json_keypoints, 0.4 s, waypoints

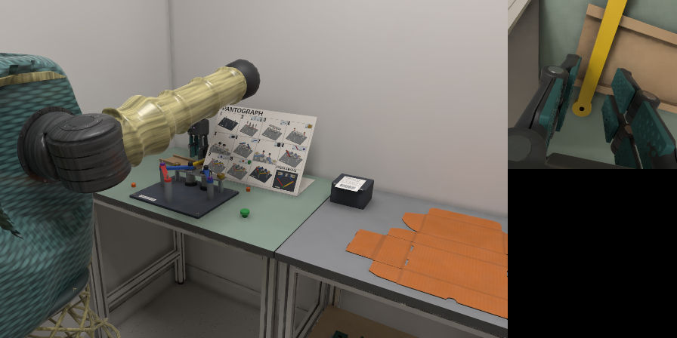R 892 54 60, 1 0 -100, 20 98 0, 34. Base. Camera -446 -785 563, 86 37 -34, 41 -91 3
{"arm": {"points": [891.2, 53.8, 180.3, 886.6, 27.1, 60.3, 897.6, 80.1, 60.4]}, "base": [0.0, 0.0, 0.000]}

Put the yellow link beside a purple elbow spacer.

{"arm": {"points": [891.2, 53.8, 155.5, 886.2, 27.3, 35.4, 897.6, 80.2, 35.5]}}
